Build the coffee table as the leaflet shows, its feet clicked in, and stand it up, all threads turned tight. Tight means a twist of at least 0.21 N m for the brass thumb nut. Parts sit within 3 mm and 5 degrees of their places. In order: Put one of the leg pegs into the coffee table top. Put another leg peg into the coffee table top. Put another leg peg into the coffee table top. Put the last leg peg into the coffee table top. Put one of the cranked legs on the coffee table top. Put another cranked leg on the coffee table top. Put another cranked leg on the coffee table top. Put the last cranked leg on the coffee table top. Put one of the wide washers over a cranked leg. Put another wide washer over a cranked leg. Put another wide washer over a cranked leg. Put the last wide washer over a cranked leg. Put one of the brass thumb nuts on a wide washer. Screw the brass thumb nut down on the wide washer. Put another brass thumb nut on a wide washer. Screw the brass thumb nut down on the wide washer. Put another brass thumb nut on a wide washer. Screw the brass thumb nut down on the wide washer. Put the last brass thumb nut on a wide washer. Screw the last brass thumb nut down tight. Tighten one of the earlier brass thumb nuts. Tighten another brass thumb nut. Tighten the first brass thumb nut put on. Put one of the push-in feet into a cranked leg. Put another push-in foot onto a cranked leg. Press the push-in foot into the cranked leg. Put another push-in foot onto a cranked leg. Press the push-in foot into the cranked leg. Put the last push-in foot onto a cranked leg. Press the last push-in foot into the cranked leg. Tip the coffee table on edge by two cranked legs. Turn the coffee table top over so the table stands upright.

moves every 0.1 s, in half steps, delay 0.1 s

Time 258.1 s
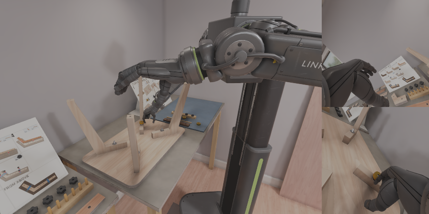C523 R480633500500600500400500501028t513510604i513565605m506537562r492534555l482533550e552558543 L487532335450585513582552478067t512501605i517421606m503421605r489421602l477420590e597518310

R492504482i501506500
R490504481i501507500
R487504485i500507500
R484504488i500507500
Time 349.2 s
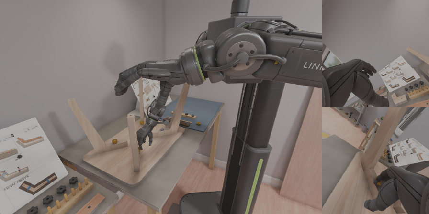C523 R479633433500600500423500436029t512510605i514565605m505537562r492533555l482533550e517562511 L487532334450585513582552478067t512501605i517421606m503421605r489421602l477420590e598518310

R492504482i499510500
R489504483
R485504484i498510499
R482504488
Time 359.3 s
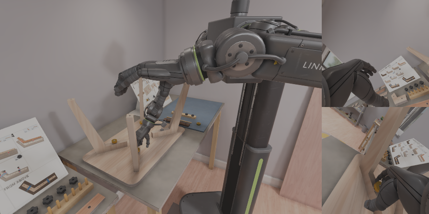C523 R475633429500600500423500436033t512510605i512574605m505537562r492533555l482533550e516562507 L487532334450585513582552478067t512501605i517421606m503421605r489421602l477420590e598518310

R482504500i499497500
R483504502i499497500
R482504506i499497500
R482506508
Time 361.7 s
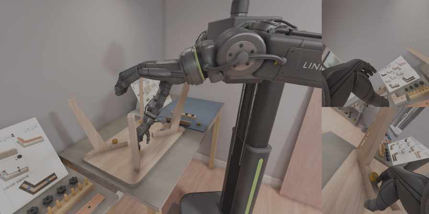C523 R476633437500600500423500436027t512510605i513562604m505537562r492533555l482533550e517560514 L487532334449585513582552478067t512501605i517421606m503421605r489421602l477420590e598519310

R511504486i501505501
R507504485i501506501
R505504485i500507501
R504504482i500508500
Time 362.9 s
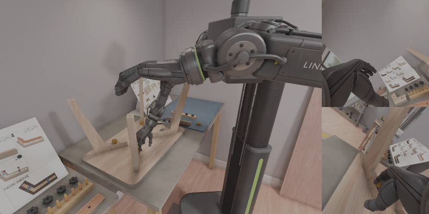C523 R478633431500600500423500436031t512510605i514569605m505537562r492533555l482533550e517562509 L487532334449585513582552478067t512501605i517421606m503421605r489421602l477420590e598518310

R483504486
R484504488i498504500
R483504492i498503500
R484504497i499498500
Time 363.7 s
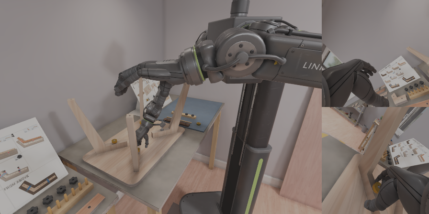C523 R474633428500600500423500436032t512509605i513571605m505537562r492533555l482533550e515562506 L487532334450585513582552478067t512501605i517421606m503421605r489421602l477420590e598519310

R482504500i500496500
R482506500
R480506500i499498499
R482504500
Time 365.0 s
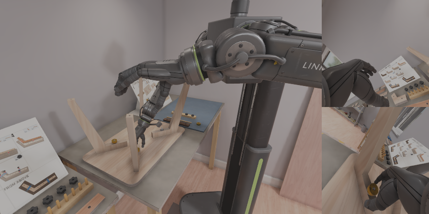C523 R469632429500600500423500436028t513511605i513566605m505537562r492533555l482533550e513560505 L487532334450585513582552478067t512501605i517421606m503421605r489421602l477420590e598519310

R502448517500494498500
R517458553499482496500m500500501
R533478595499470494500
R545494624498462491500
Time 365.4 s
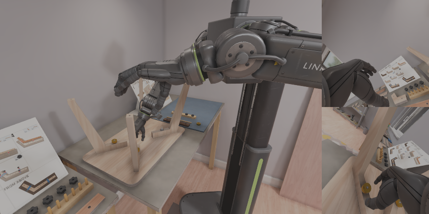C523 R472624436501600500429501429025t513513605i512566605m505537562r492534555l482533550e512553516 L487532334450585513582552478067t512501605i517421606m503421605r489421602l477420590e598518310

R552502638498458491500e529416633
R556504641497458493500e529404621
R558504641497460493500e530396607
R559504633497462493500
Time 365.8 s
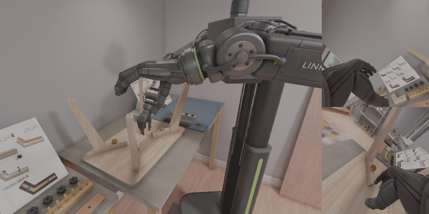C523 R481623457504600500446502416025t513513605i512566605m505537562r492534555l482533550e514544530 L487532334449585513582552478067t512501605i517421606m503421605r489421602l477420590e598519310

R559504625497466493500e529404574
R558504621499468496500e559440576
R566504623498468498500
R578504623497464497500
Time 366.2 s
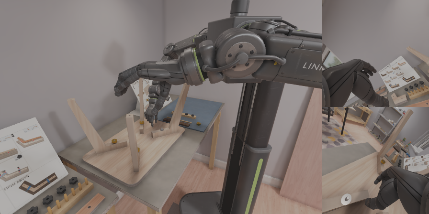C523 R491624479507600500465502406025t513513605i512566605m505537562r492534555l482533550e518529543 L487532334450585513582552478067t512501605i517421606m503421605r489421602l477420590e598518310

R588504621496460499500
R596506615496458499500
R604508606498456502500
R615510594498454502500
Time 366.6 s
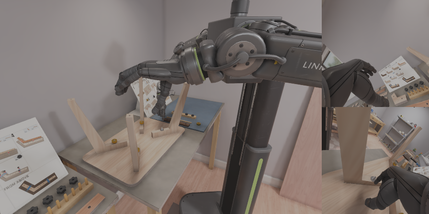C523 R509624503507600499490500400025t513513605i512566605m505537562r492534555l482533550e540527556 L487532334449585513582552478067t512501605i517421606m503421605r489421602l477420590e598518310

R626514578498452502500
R636516562497452503500
R644520543499450504500
R648522524499450504500
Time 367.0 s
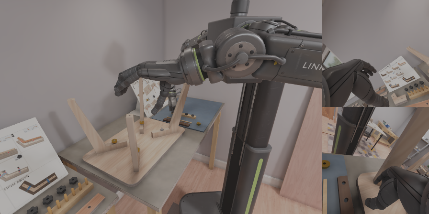C523 R529626514505600499515499401025t513513605i512566605m505537562r492534555l482533550e549524560 L487532334450585513582552478067t512501605i517421606m503421605r489421602l477420590e598518310

R650524506501450504500
R643528490501452506500
R631536481501458506500
R605542480499466504500e497522495
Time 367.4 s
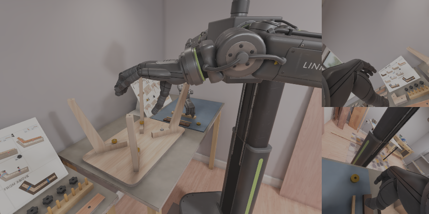C523 R554631516501600500543500410025t513513605i512566605m505537562r492534555l482533550e556522562 L487532334450585513582552478067t512501605i517421606m503421605r489421602l477420590e598518310

R565546483
R529540490500490500500
R508526493
hold
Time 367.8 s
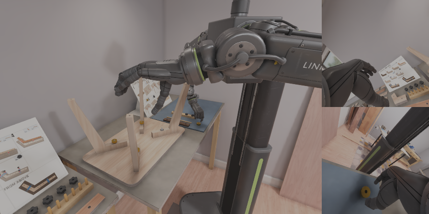C523 R565638514499600500553500415025t513513605i512566605m505537562r492534555l482533550e553527560 L487532334450585513582552478067t512501605i517421606m503421605r489421602l477420590e598518310

R499504494
hold
hold
hold
hold
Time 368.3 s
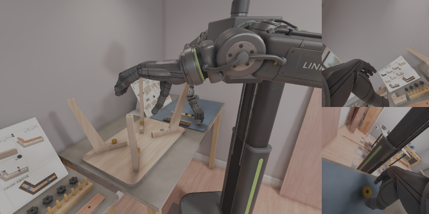C523 R566639514499600500553500415025t513513605i512566605m505537562r492534555l482533550e553529559 L487532334450585513582552478067t512501605i517421606m503421605r489421602l477420590e598518310

R497498493
R497496493
R499496494
hold
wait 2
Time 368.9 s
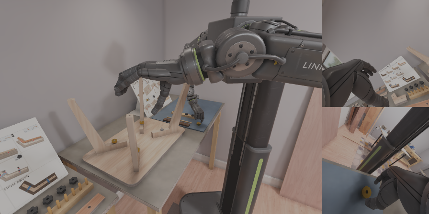C523 R566639514499600500553500415025t513513605i512566605m505537562r492534555l482533550e553528560 L487532334450585513582552478067t512501605i517421606m503421605r489421602l477420590e598518310

R501512494
R503526495
R503536495500498498500
R499538496
R497526495
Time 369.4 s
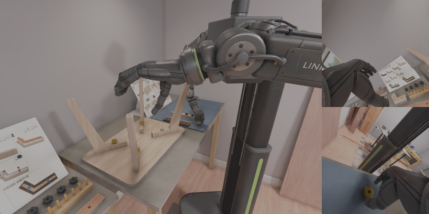C523 R566642514500600500554500416025t513513605i512566605m505537562r492534555l482533550e552531558 L487532334450585513582552478067t512501605i517421606m503421605r489421602l477420590e598518310

R497514495
hold
hold
hold
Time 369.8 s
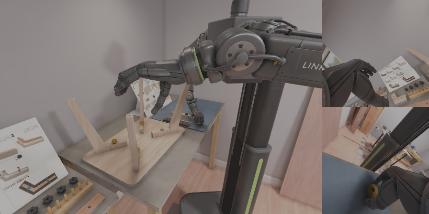C523 R566646514500600500554500416025t513513605i512566605m505537562r492534555l482533550e551534557 L487532334450585513582552478067t512501605i517421606m503421605r489421602l477420590e598518310

Rt500503500i500497500
Rt500506500i500495500
hold
Rt500505500i500495500
Rt500505500i500496500
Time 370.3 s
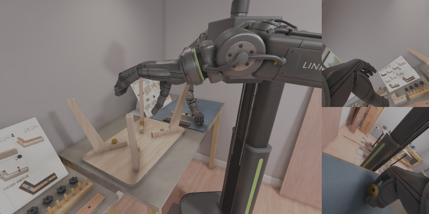C523 R566646514500600500554500416018t513518605i513562605m505537562r492534555l482533550e551534557 L487532334450585513582552478067t512501605i517421606m503421605r489421602l477420590e598518310

Ri500496500
Ri500496500
Rt500503499i500497500
Rt501508498i501493499m500500498r500500498l500500499
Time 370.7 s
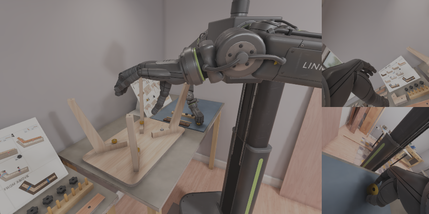C523 R566646514500600500554500416015t513521605i512559605m505537562r492534555l482533550e551534557 L487532334450585513582552478067t512501605i517421606m503421605r489421602l477420590e598518310

Rt501513496i502489497m500500497l500500498
Rt501512497i502488497r500500497
Rt501512497i502487497m500500497l501500498
Rr500500498l501500498
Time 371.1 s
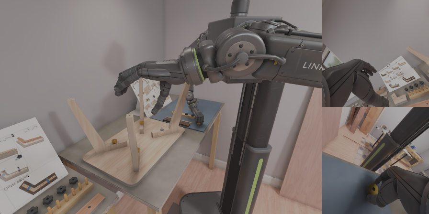C523 R566646514500600500554500416013t513522604i513558605m505537560r492534553l482533548e551534557 L487532334450585513582552478067t512501605i517421606m503421605r489421602l477420590e598518310

Rt501512497i501488497m500500497r500500498
Rr500500498l500500498
hold
Rm500500498r500500498l500500498
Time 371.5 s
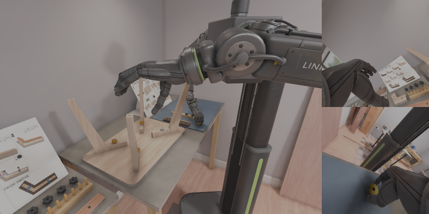C523 R566646514500600500554500416013t513522604i513558605m505537556r492534551l483533546e551534557 L487532334450585513582552478067t512501605i517421606m503421605r489421602l477420590e598518310

R497488493
R497472493
R493452494m500500498r500501498l500501499
R484438497
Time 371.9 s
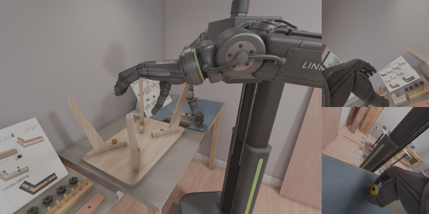C523 R566642514500600500554500416013t513522604i513558605m505537554r492534549l482533544e552531559 L487532334450585513582552478067t512501605i517421606m503421605r489421602l477420590e598518310

R459430501
R421428507
R388428509500498500500
R369432509t502512497m500501499r499501499l500501499
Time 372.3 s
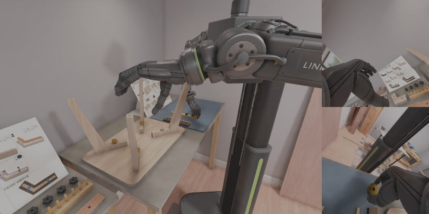C523 R555629516500600500554500416013t513522604i513558605m505537553r492535548l482534544e555521561 L487532334449585513582552478067t512501605i517421606m503421605r489421602l477420590e598518310

R360436503
R356444495498498500500
R355454481498496500500
R356466465e446512486
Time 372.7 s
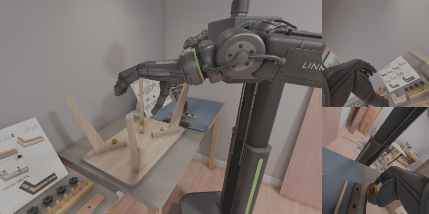C523 R535620516500600500555500417013t513522604i513558605m505538552r491535547l482535543e553520561 L487532334450585513582552478067t512501605i517421606m503421605r489421602l477420590e598518310

R363480442e427522476
R374494420502498500500
R396508396
R418518376502498500500
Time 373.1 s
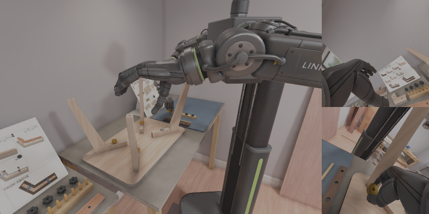C523 R512617506500600500557500418013t513522604i513558605m505538552r491535547l482535543e539525557 L487532334450585513582552478067t512501605i517421606m503421605r489421602l477420590e598519310

R441528373
R459538379500498502500
R475546407e457534454
R488550442
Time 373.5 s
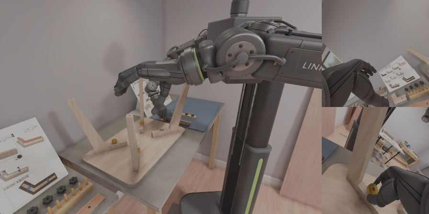C523 R502621485500600501558500418013t513522604i513558605m505538552r491535547l482535543e524534546 L487532334450585513582552478067t512501605i517421606m503421605r489421602l477420590e598519310

R493542474
R498526491
hold
hold
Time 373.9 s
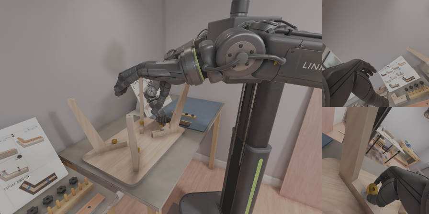C523 R501627481500600500558500418013t513522604i513558605m505538552r491535547l482535543e519538539 L487532334450585513582552478067t512501605i517421606m503421605r489421602l477420590e598519310

hold
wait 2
R498504500
R498506502
hold
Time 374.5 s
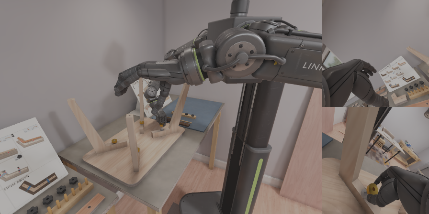C523 R501627481500600500558500418013t513522604i513558605m505538552r491535547l482535543e520538539 L487532334450585513582552478067t512501605i517421606m503421605r489421602l477420590e598519310

hold
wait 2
R497506497
R497510497
R497512497
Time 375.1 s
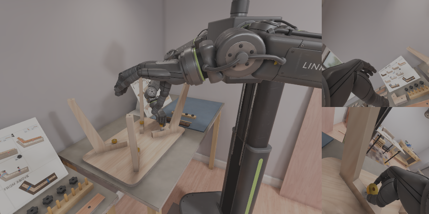C523 R501628481500600500558500418013t513522604i513558605m505538552r491535547l482535543e520539539 L487532334450585513582552478067t512501605i517421606m503421605r489421602l477420590e598519310

R496512499
R496512499
R497512497
R498514498
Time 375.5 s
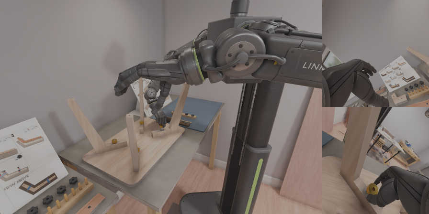C523 R501630481500600500558500418013t513522604i513558605m505538552r491535547l482535543e519540538 L487532334450585513582552478067t512501605i517421606m503421605r489421602l477420590e598519310

R498514498
R498516500
R498502498
hold
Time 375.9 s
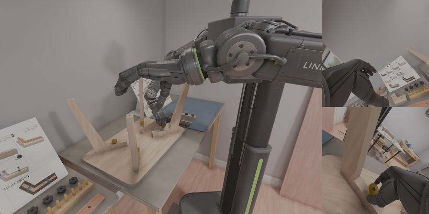C523 R501631481500600500558500418013t513522604i513557605m505538552r491535547l482535543e519540538 L487532334449585513582552478067t512501605i517421606m503421605r489421602l477420590e598518310

hold
hold
hold
hold
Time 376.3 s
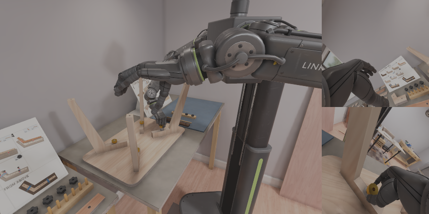C523 R501630481500600500558500418013t513522604i513557605m505538552r491535547l482535543e519540538 L487532334450585513582552478067t512501605i517421606m503421605r489421602l477420590e598519310

R498494500
R498488500500500498500
hold
hold
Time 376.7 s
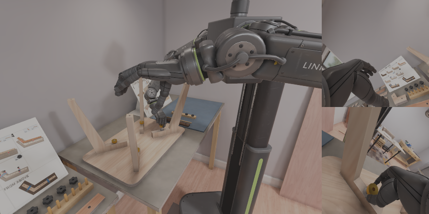C523 R501629481500600500558500418013t513522604i513558605m505538552r491535547l482535543e520539539 L487532334450585513582552478067t512501605i517421606m503421605r489421602l477420590e598519310

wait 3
R497504497
R497506497
R497510497
R498510498
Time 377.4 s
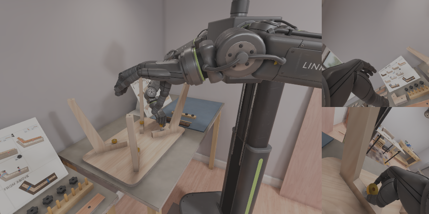C523 R501629481500600500558500418013t513522604i513558605m505538552r491535547l482535543e520539539 L487532334450585513582552478067t512501605i517421606m503421605r489421602l477420590e598519310

R498512498
R498512498500498500500
R498514498
R498516500
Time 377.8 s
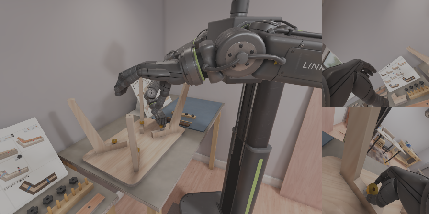C523 R501630481500600500558500418013t513522604i513558605m505538552r491535547l482535543e519540538 L487532334450585513582552478067t512501605i517421606m503421605r489421602l477420590e598519310

R498516500
R496514499
R498512500
R498510500
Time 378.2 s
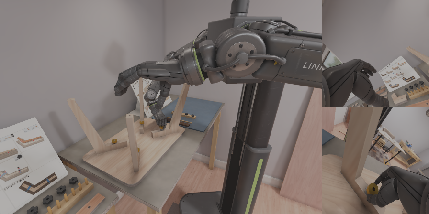C523 R501632481500600500558500419013t513522604i513558605m505538552r491535547l482535543e519542537 L487532334450585513582552478067t512501605i517421606m503421605r489421602l477420590e598519310

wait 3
Rt501505499i501493499
Rt501500500i500499500
Rt500499500i500501500
Rt500498500i500501500
Rt500498500i500502500
Rt500497500i500502500
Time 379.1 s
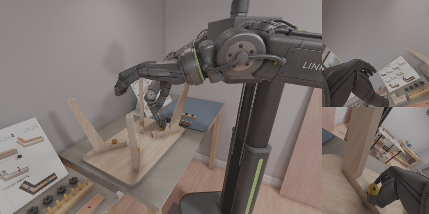C523 R501633481500600500558500419017t513520604i513562606m505538552r491535547l482535543e519542537 L487532334450585513582552478067t512501605i517421606m503421605r489421602l477420590e598519310

Rt500491500i500508499m500499504r500500502l500498502
Rt500490500m500498506r500499503l501498503
Ri500505500m500498506r500499506l500499504
Rm500500505l500500503
Rm500501504
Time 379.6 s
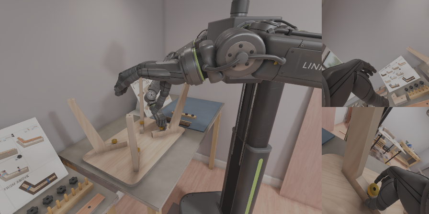C523 R501633481500600500558500419029t513511604i513569605m505536558r491534551l482533546e519542537 L487532334450585513582552478067t512501605i517421606m503421605r489421602l477420590e598519310

Rm500501503r500500502l500500501
Rr500500502l500500501
Rm500500501
R496502499l501500501
R495504503l501500501
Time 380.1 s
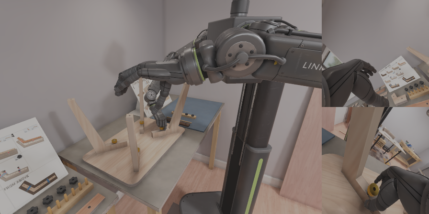C523 R501633481500600500558500419030t513510604i513569605m505537562r491534555l481533548e519542537 L487532334450585513582552478067t512501605i517421606m503421605r489421602l477420590e598519310

R495504505
R495504503r500499501l500500501
hold
hold
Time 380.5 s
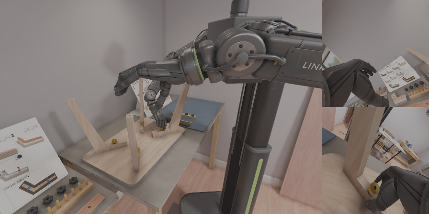C523 R500633482500600500558500419030t513510604i513569605m505537562r491534555l482533549e520542537 L487532334450585513582552478067t512501605i517421606m503421605r489421602l477420590e598519310

hold
R494502499
R490502500l501499500
R487504501
R485504501
R483504502
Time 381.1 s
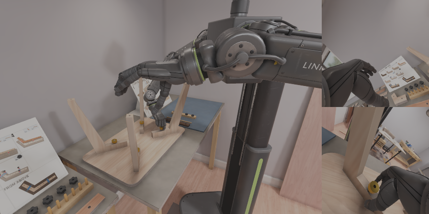C523 R499633482500600500558500419030t513510604i513569606m505537562r491533556l482533550e519542537 L487532334450585513582552478067t512501605i517421606m503421605r489421602l477420590e598519310

R483502502
R483502502
R481504502i500497500
R481504502i500495500 L497504495
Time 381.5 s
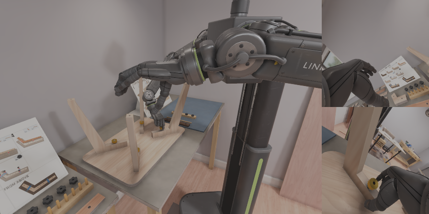C523 R497633483500600500558500419032t513510604i513572605m505537562r491533556l482533550e519543536 L487532334450585513582552478067t512501605i517421606m503421605r489421602l477420590e598519310

R483504504
R484504507i500493499
R486504509i500492499
R488504510i501492500
